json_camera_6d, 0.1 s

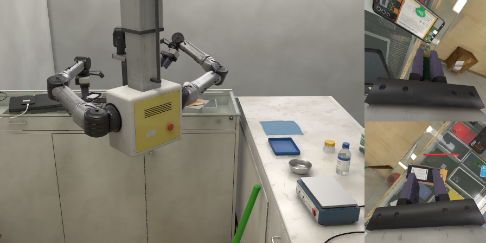R -109 -326 2544, -51 84 -20, -74 -31 59, 28. L -540 -155 2468, 1 93 36, 26 35 -90, 11. Base. Camera 866, -1 -93 -36
{"right": {"position": [-0.109, -0.326, 2.544], "rotation": [-0.436, -0.448, -0.781, -0.743, -0.311, 0.593], "gripper": 0.028}, "left": {"position": [-0.540, -0.155, 2.468], "rotation": [0.966, -0.099, 0.237, 0.257, 0.349, -0.901], "gripper": 0.011}, "base": [0.000, 0.000, 0.000]}

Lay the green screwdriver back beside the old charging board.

{"right": {"position": [-0.109, -0.326, 2.544], "rotation": [-0.436, -0.448, -0.781, -0.743, -0.311, 0.593], "gripper": 0.028}, "left": {"position": [-0.540, -0.161, 2.464], "rotation": [0.964, -0.111, 0.242, 0.265, 0.348, -0.899], "gripper": 0.000}, "base": [0.000, 0.000, 0.000]}
